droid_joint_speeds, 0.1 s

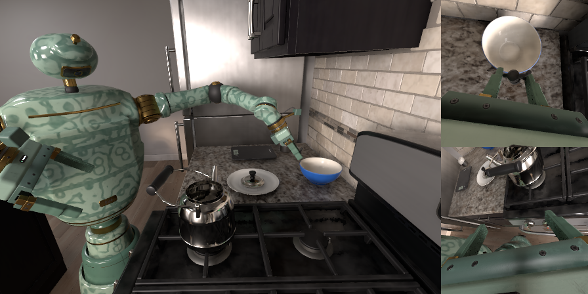R joints 72 49 -43 123 -108 87 -10, 433 -97 1136, 17 73 -66, 82 -47 -31, 110. L joints 124 71 -125 85 -128 67 39, 576 567 1033, 49 32 -81, 57 -82 3, 42. Torso joints 322. Camera 919 -151 1362, -68 64 -36, 70 72 -5

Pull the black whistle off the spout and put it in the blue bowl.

[0.00, 0.00, 0.00, 0.00, 0.00, 0.00, 0.00, 0.00, -0.47, -0.37, 0.13, -0.91, 0.56, -0.44, -0.41, 0.71, 0.000]
